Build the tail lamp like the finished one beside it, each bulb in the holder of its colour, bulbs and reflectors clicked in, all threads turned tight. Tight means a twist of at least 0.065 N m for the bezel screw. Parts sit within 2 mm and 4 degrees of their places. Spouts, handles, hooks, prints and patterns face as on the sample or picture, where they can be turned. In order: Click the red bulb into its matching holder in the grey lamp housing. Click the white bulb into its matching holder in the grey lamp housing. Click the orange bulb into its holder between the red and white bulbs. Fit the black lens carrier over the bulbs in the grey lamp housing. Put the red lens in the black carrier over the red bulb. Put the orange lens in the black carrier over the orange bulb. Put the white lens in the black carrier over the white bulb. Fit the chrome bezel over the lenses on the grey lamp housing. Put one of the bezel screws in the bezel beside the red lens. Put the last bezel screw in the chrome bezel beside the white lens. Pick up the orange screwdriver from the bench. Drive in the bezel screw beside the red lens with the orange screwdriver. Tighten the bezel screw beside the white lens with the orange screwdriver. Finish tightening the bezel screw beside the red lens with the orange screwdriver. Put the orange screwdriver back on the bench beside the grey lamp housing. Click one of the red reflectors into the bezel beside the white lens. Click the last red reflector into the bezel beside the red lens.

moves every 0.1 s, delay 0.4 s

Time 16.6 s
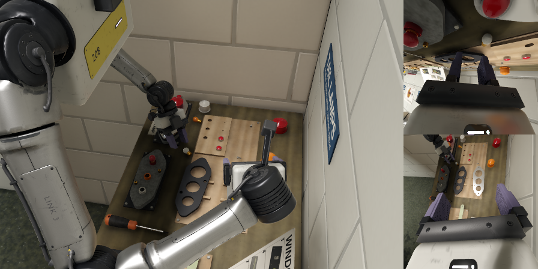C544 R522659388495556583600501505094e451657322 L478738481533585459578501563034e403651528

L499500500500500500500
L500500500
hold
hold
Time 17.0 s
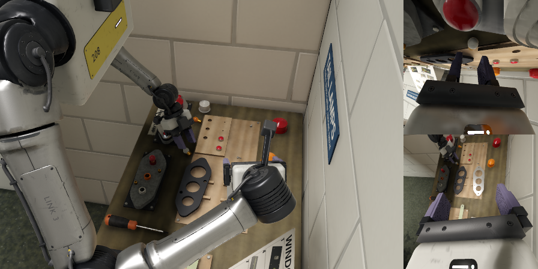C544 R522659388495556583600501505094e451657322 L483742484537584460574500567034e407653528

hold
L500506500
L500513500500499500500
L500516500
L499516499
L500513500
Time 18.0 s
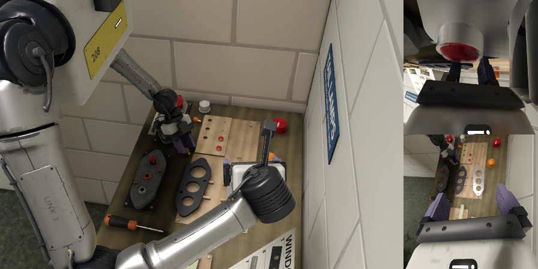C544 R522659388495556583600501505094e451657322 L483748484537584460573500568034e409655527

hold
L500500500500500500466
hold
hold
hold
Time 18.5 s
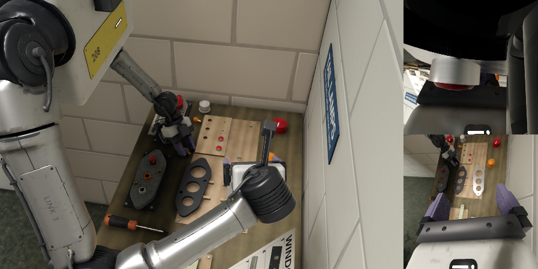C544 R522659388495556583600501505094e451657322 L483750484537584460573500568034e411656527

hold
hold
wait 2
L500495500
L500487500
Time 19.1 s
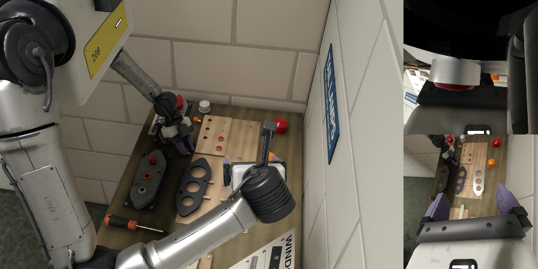C544 R522659388495556583600501505094e451657322 L483750484537584460573500568019e411656527

L499480499499498501500
L497478496497495503500
L495482493494491505500
L493490491492487507500
L492496489491485508500
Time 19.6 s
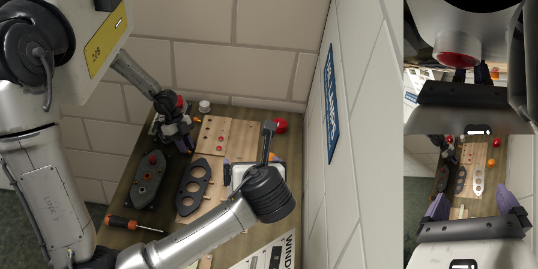C544 R522659388495556583600501505094e451657322 L482746484537584460573501569019e408654527

L491498489491485509500
L491498489491485509500
L492498489491485509500
L492498489491485509500
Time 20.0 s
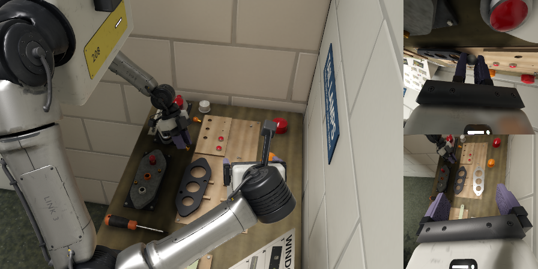C544 R522659388495556583600501505094e451657322 L480741481536583458562512577019e403653524

L492498489491486509500
L492498490491486509500
L492498489491486509500
L492498489491485510500
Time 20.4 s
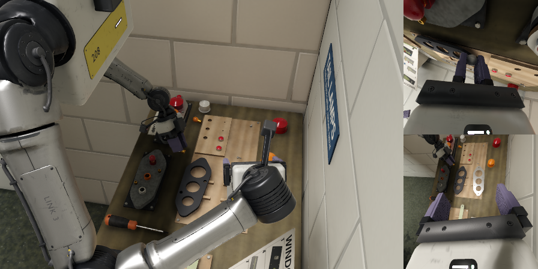C544 R522659388495556583600501505094e451657322 L477740476535582454539531587019e397653515

L492498489491485510500
L492498489491486510500
L491498490491486510500
L491498490491486510500
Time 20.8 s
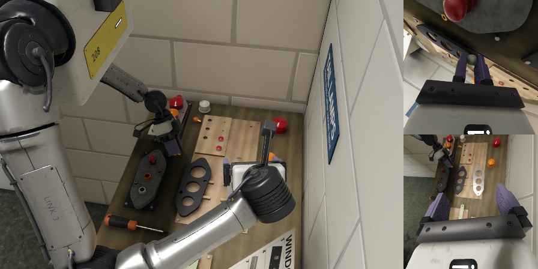C544 R522659388495556583600501505094e451657322 L473739472534580451516546587019e393653508

L491498489492486510500
L492498489492486511500
L492498489491486511500
L493498490491486511500
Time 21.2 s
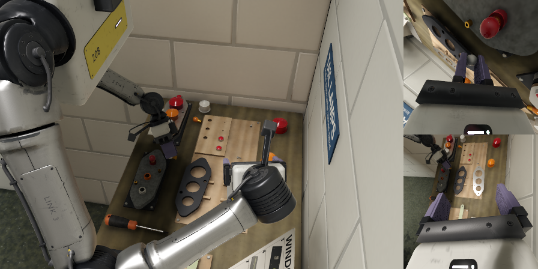C544 R522659388495556583600501505094e451657322 L470738468533579448494557582019e391653502

L492498490492487511500
L492498489492487511500
L491498489492487511500
L491498489492486512500
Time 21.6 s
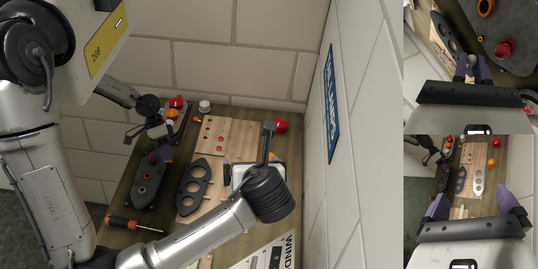C544 R522659388495556583600501505094e451657322 L466737463532577445466564569019e388651493

L491498489492486512500e496496487
L492498489492487512500e496497497
L492498490492487512500e497497503
L493498490492487512500e497497506
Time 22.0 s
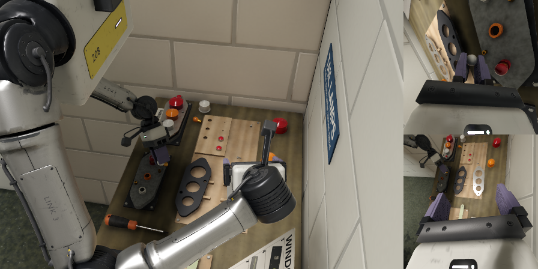C544 R522659388495556583600501505094e451657322 L463737458531575442444564553019e386650485

L492498489492487512500e497497501
L491498489492488512500e496497499
L491497489492487512500e496497501
L492497490492487512500e497496498
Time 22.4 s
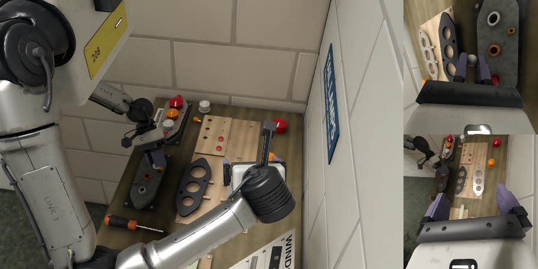C544 R522659388495556583600501505094e451656322 L460736454530573439425558533019e384649485

L492498490492487513500e498497501
L492498489492488513500e498497500
L492498490493488513500e497498500
L491498489492488513500e497498501
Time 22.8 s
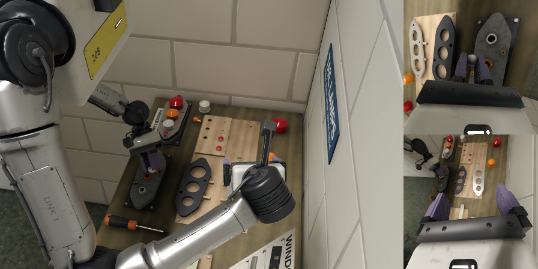C544 R522659388495556583600501505094e452657322 L456735450529571436412546512019e383647485

L491498489492488513500e497497499
L492498490493488514500e497497497
L492498489493488514500e498497499
L492501489493489513500e499499500
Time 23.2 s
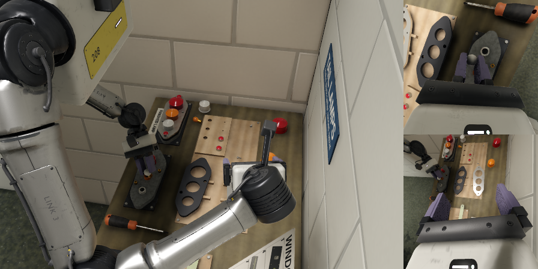C544 R522659388495556583600501505094e451656322 L453734446527570434405532494019e382646485

L492505491494490512500e501501500
L495511493495493509500e506506506
L498516497e510510511
L500515501e509509509
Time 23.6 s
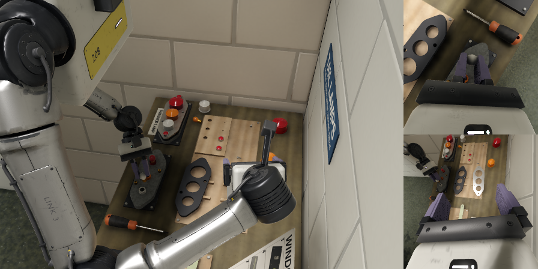C544 R522659388495556583600501505094e452657322 L450733441526567431404511475019e381645484

L500508501e504505503
Le501501500
L500500500500499500500
hold
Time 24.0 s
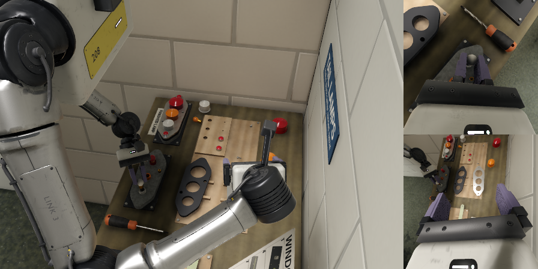C544 R522659388495556583600501505094e451656322 L448738439525566429406500467019e383647486

hold
hold
L500501500
L500503500
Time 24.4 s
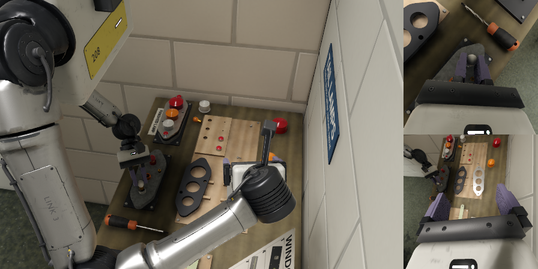C544 R522659388495556583600501505094e452657322 L448739439525566429406500466019e384648487

L500505501499500499500
L500505501
L500505500
L500505500
L500506500
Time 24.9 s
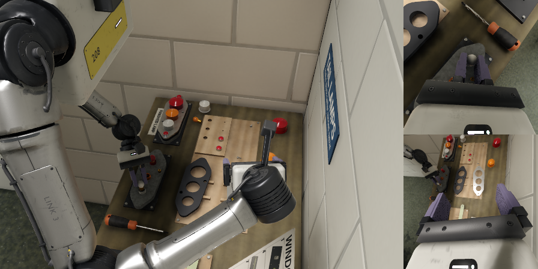C544 R522659388495556583600501505094e451657322 L448741439526565429406500466019e385649487

L500505500
L500505500
L500505500
L500507501
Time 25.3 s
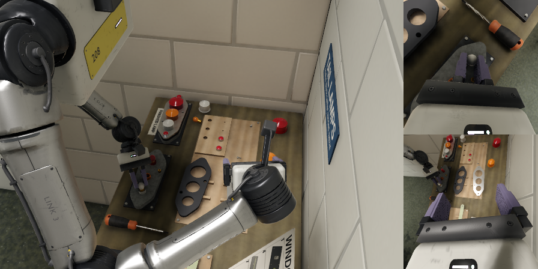C544 R522659388495556583600501505094e451657322 L448743439526565429406501466019e386650487

L500508500
L500509500
hold
hold
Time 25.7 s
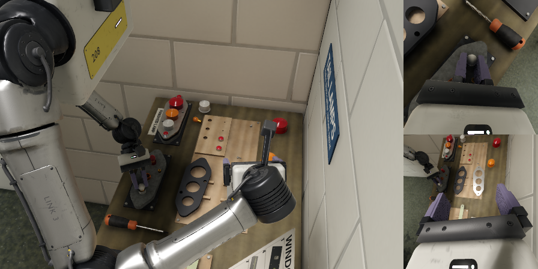C544 R522659388495556583600501505094e451656322 L448743439526564428406500466019e387651487

L500507501
L500504501
L500502501
L500500501
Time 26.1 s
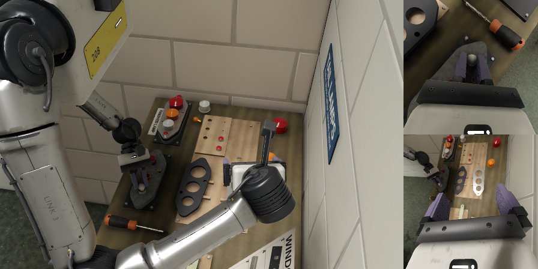C544 R522659388495556583600501505094e451657322 L448743439526563427406500466019e387651488

hold
L500499501
hold
hold
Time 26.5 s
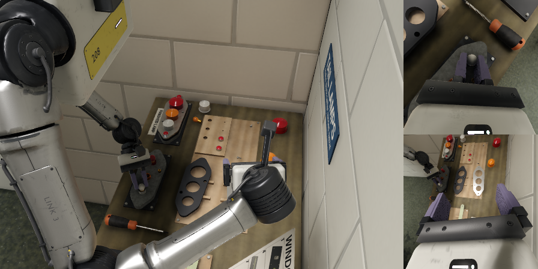C544 R522659388495556583600501505094e452657322 L448743439526564428406500466019e386651488

L500500500
hold
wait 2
L500500500500500500515
hold
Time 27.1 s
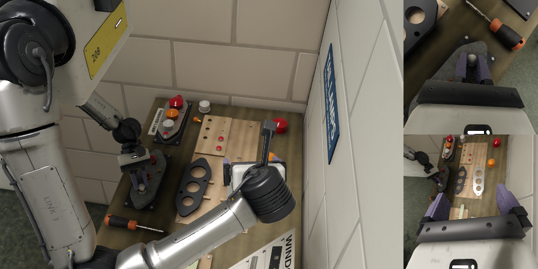C544 R522659388495556583600501505094e452657322 L448743439526565429406501466019e386651487

hold
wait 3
L500496500
L500487501
L501476503501500501500
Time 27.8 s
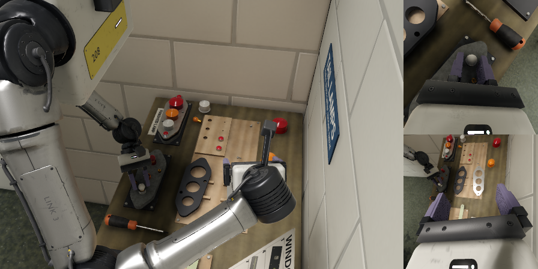C544 R522659388495556583600501505094e452657322 L448743439526565429406501466034e386651487

L504466509502499502500
L509467520504496505500
L517483535507493508500
L523499545509491511500
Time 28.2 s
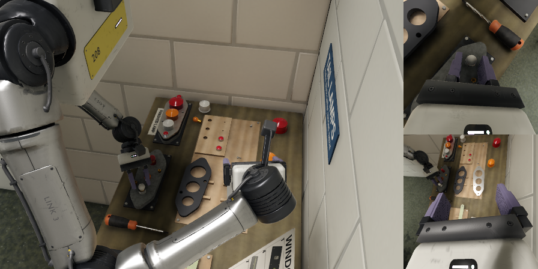C544 R522659388495556583600501505094e452657322 L448741439526565429406500466034e385649488

L526506550509489511500
L525507551510489511500
L525507552510488511500
L525506551511488510500
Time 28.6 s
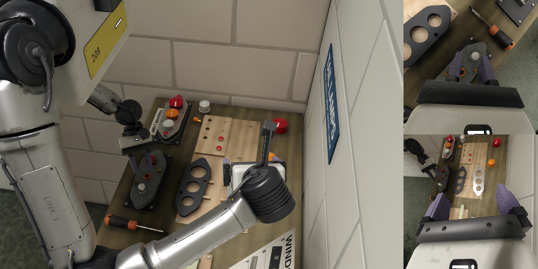C544 R522659388495556583600501505094e451657322 L453730450524572435408495460034e380645488

L525506551511488509500
L524506550511488509500
L525506551511487509500
L525506551511487508500e523517512
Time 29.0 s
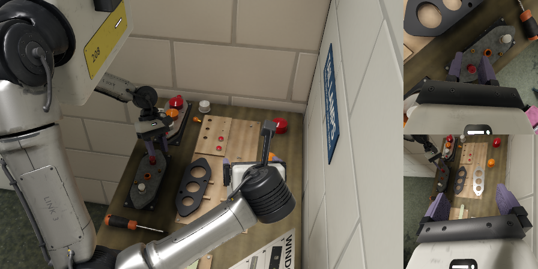C544 R522659388495556583600501505094e451657322 L463733471521584450418487445034e386650489

L524506552511487507500
L524506552511487507500
L524506551511487507500
L524507549511487506500
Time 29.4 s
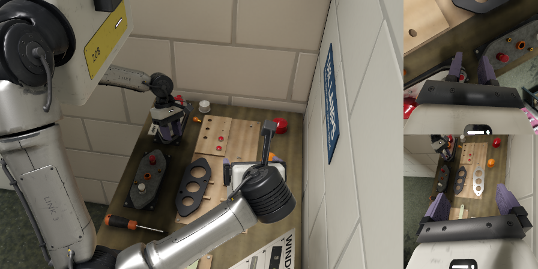C544 R522659388495556583600501505094e451657322 L473735492517593467431487429034e395657492

L522509546511488505500
L518512537509490503500
L510515521506494502500
L504515509
